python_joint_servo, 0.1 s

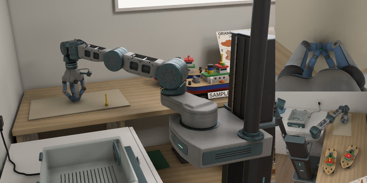R joints 73 -34 72 18 27 90 -76, 513 -518 27, 0 0 -100, 98 20 0, 8, tips 0 -13 157, 14 0 157, 0 14 156, -13 0 157. Torso joints 575. Base. Camera 548 1013 557, -22 -92 -32, -97 25 -4
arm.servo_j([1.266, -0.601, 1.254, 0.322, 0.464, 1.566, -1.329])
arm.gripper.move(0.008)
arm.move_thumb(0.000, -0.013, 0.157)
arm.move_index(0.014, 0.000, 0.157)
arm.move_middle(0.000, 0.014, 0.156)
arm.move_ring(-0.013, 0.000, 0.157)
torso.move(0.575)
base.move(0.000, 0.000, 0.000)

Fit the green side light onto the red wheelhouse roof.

arm.servo_j([1.260, -0.593, 1.243, 0.333, 0.460, 1.566, -1.328])
arm.gripper.move(0.000)
arm.move_thumb(0.000, -0.006, 0.153)
arm.move_index(0.003, 0.000, 0.151)
arm.move_middle(0.000, 0.004, 0.152)
arm.move_ring(-0.003, 0.000, 0.151)
